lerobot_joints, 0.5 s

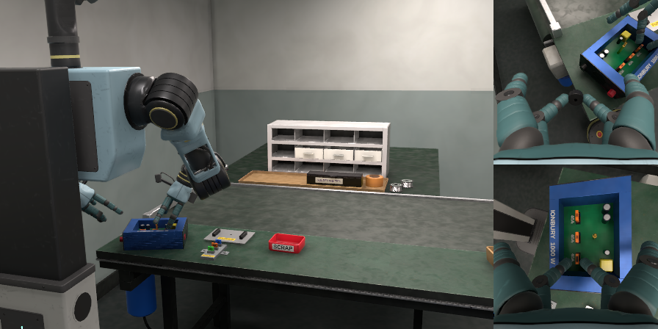R joints 37 3 -37 63 54 -94 16, 460 4 71, -28 42 -86, 94 32 -15, 112, tips 19 -92 115, 19 91 116, -19 14 131, -19 -14 131. L joints -18 53 -22 128 18 -42 115, 420 194 101, 64 -30 -71, -43 -90 0, 112, tips 19 75 127, 19 -75 127, -19 -18 130, -19 18 130. Torso joints 741. Base. Camera -918 -730 591, 92 31 -22, 31 -95 -2
{"right_j1.pos": 37.0, "right_j2.pos": 3.3, "right_j3.pos": -37.3, "right_j4.pos": 62.9, "right_j5.pos": 53.8, "right_j6.pos": -93.5, "right_j7.pos": 15.8, "right_grip.pos": 100, "right_thumb_x.pos": 18.6, "right_thumb_y.pos": -92.1, "right_thumb_z.pos": 115.3, "right_index_x.pos": 18.6, "right_index_y.pos": 91.4, "right_index_z.pos": 115.6, "right_middle_x.pos": -18.6, "right_middle_y.pos": 14.1, "right_middle_z.pos": 131.3, "right_ring_x.pos": -18.6, "right_ring_y.pos": -14.0, "right_ring_z.pos": 131.2, "left_j1.pos": -17.9, "left_j2.pos": 52.9, "left_j3.pos": -21.9, "left_j4.pos": 127.8, "left_j5.pos": 18.3, "left_j6.pos": -42.0, "left_j7.pos": 115.5, "left_grip.pos": 100, "left_thumb_x.pos": 18.6, "left_thumb_y.pos": 74.9, "left_thumb_z.pos": 127.1, "left_index_x.pos": 18.6, "left_index_y.pos": -74.8, "left_index_z.pos": 127.2, "left_middle_x.pos": -18.6, "left_middle_y.pos": -17.8, "left_middle_z.pos": 130.2, "left_ring_x.pos": -18.6, "left_ring_y.pos": 17.9, "left_ring_z.pos": 130.0, "t1.pos": 741.3, "forward.pos": 0.0, "left.pos": 0.0, "turn_left.pos": 0.0}

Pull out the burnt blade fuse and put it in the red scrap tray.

{"right_j1.pos": 36.9, "right_j2.pos": 2.7, "right_j3.pos": -37.6, "right_j4.pos": 60.3, "right_j5.pos": 53.4, "right_j6.pos": -91.6, "right_j7.pos": 14.2, "right_grip.pos": 100, "right_thumb_x.pos": 18.6, "right_thumb_y.pos": -92.4, "right_thumb_z.pos": 115.6, "right_index_x.pos": 18.6, "right_index_y.pos": 91.2, "right_index_z.pos": 115.8, "right_middle_x.pos": -18.6, "right_middle_y.pos": 9.9, "right_middle_z.pos": 130.7, "right_ring_x.pos": -18.6, "right_ring_y.pos": -9.2, "right_ring_z.pos": 130.1, "left_j1.pos": -17.9, "left_j2.pos": 53.0, "left_j3.pos": -21.9, "left_j4.pos": 127.8, "left_j5.pos": 18.4, "left_j6.pos": -41.9, "left_j7.pos": 115.5, "left_grip.pos": 100, "left_thumb_x.pos": 18.6, "left_thumb_y.pos": 75.0, "left_thumb_z.pos": 127.1, "left_index_x.pos": 18.6, "left_index_y.pos": -75.1, "left_index_z.pos": 127.0, "left_middle_x.pos": -18.6, "left_middle_y.pos": -1.1, "left_middle_z.pos": 123.3, "left_ring_x.pos": -18.6, "left_ring_y.pos": 1.3, "left_ring_z.pos": 123.2, "t1.pos": 741.3, "forward.pos": 0.1, "left.pos": 0.0, "turn_left.pos": 0.0}
